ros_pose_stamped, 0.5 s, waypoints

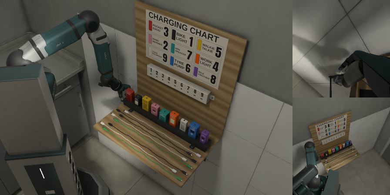R 279 -442 805, -19 -12 -98, 68 -73 -4, 12, tips 15 28 124, 16 66 125, 6 44 74. Base. Camera -1007 -406 1989, 73 -9 -67, -12 -99 0
pose: {position: {x: 0.2791, y: -0.4415, z: 0.8055}, orientation: {x: 0.924, y: 0.367, z: -0.108, w: 0.020}}
gripper: {position: 0.0119}
thumb: {thumb_x: 0.0146, thumb_y: 0.0279, thumb_z: 0.1243}
index: {index_x: 0.0156, index_y: 0.0656, index_z: 0.1251}
middle: {middle_x: 0.0061, middle_y: 0.0439, middle_z: 0.0740}
base: {forward: 0.0000, left: 0.0000, turn_left: 0.000}

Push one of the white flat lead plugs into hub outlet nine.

pose: {position: {x: 0.2791, y: -0.4416, z: 0.8056}, orientation: {x: 0.924, y: 0.367, z: -0.108, w: 0.020}}
gripper: {position: 0.0006}
thumb: {thumb_x: 0.0154, thumb_y: 0.0363, thumb_z: 0.1242}
index: {index_x: 0.0157, index_y: 0.0588, index_z: 0.1252}
middle: {middle_x: 0.0065, middle_y: 0.0441, middle_z: 0.0740}
